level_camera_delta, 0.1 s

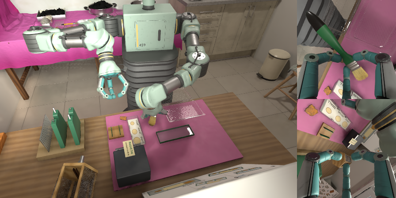R -132 488 540, 21 74 -64, 32 -67 -67, 27, tips 0 -21 133, 19 11 132, -19 10 133. L 33 641 622, 13 83 53, 93 8 -36, 30, tips 0 25 132, 17 -11 130, -21 -12 131. Base. Camera 688, 1 67 74, 100 -1 0

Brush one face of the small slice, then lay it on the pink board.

R500500500500500500501t500500500i500500500m500500500 L503503507500500500485t500494497i499503498m502505498 B500500500
